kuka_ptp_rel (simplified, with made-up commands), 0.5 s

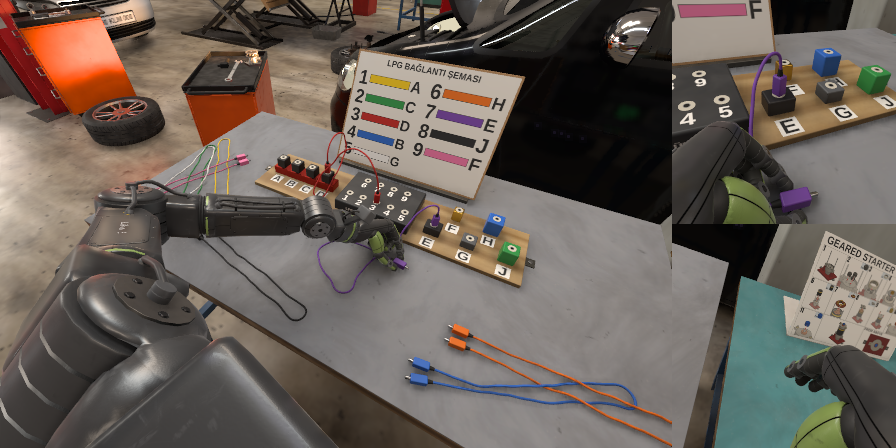R joints 77 79 -63 105 76 -68 40, 494 -393 1036, 4 17 -98, 98 -17 1, 96, tips 15 -12 123, 21 106 124, 4 106 125, -13 107 122, -28 104 102. L joints 34 67 -57 105 65 -23 55, 488 234 834, 7 -64 -77, -99 -10 -1, 8, tips 16 -29 124, 15 -61 125, 7 -43 74, -10 -40 66, -21 -39 60. Torso joints 406. Base. Head 42 45. Camera 81 54 1377, 53 47 -71, 66 -75 0

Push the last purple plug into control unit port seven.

L: PTP_REL {A1 -0.01, A2 -0.12, A3 -0.01, A4 -0.09, A5 -0.09, A6 0.00, A7 0.02}
L: GRIP(0.0)
L: SET_thumb({thumb_x 0.3, thumb_y 0.0, thumb_z -0.4})
L: SET_index({index_x 0.3, index_y 2.6, index_z -0.6})
